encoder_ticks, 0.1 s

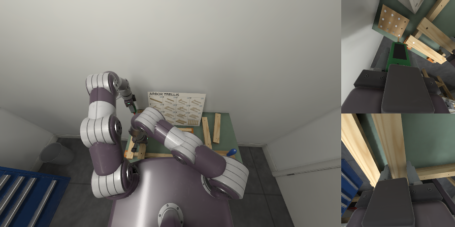R joints -57 81 -15 90 -1 25 60, 315 200 69, 0 0 -100, -5 -100 0, 44. L joints 11 47 18 72 -1 42 -83, 539 283 206, 0 1 -100, -96 -29 0, 46. Torso joints 861. Base. Camera 15 3 905, 56 0 -83, 0 -100 0
1400,2968,1872,3068,2042,2329,2731,44,2169,2587,2252,2867,2036,2531,1108,46,861,0,0,2048

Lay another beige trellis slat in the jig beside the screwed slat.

1401,2969,1873,3068,2041,2327,2732,34,2168,2585,2254,2870,2036,2527,1108,36,861,0,0,2048
